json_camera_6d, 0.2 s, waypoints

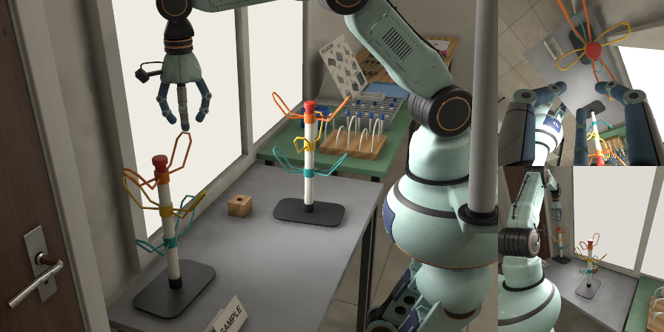R -141 -103 1111, 4 91 42, -9 -42 90, 50, tips 0 -33 147, 28 17 147, -29 17 147. Base. Camera 830, -4 -90 -43
{"arm": {"position": [-0.141, -0.103, 1.111], "rotation": [-0.995, 0.073, -0.070, -0.094, -0.415, 0.905], "gripper": 0.050, "thumb": [0.000, -0.033, 0.147], "index": [0.028, 0.017, 0.147], "middle": [-0.029, 0.017, 0.147]}, "base": [0.000, 0.000, 0.000]}

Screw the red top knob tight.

{"done": true}
